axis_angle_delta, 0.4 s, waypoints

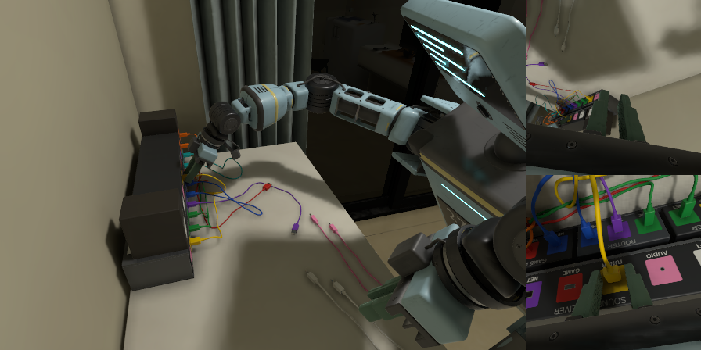R 704 -461 917, 59 -1 -81, 0 100 -1, 31. L 488 159 1092, 30 -41 -86, 80 60 -1, 14. Base. Camera 667 344 1433, -19 -81 -56, -97 24 -2

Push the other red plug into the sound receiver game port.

right position: -3.9 -0.4 2.1; rotation: 0.01 0.04 -1.00 12.8; gripper: 4.0
left position: 0.0 0.0 0.0; rotation: 0.10 0.99 0.10 0.1
base: 0.0 0.0 0.0
